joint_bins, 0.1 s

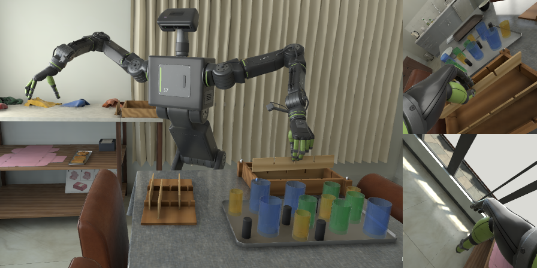R joints 31 120 -37 119 78 -55 63, 354 -524 1008, 0 0 -100, 78 -63 0, 96, tips 15 -12 123, 21 106 124, 4 106 125, -13 107 122, -28 104 102. L joints 49 122 -85 115 66 -17 43, 274 579 870, 6 0 -100, -92 -40 -5, 0, tips 16 -41 123, 21 -56 124, 4 -55 123, -10 -40 66, -22 -39 60. Torso joints 374. Base. Camera 1454 669 1219, -91 -35 -24, -37 93 4

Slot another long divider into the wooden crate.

128 128 128 128 128 128 128 255 128 128 128 128 128 128 128 128 128 128 128 128 128 128 128 128 128 128 128 128 128 128 0 128 128 128 128 128 128 128 128 128 128 128 128 128 128 128 128 128 128 128
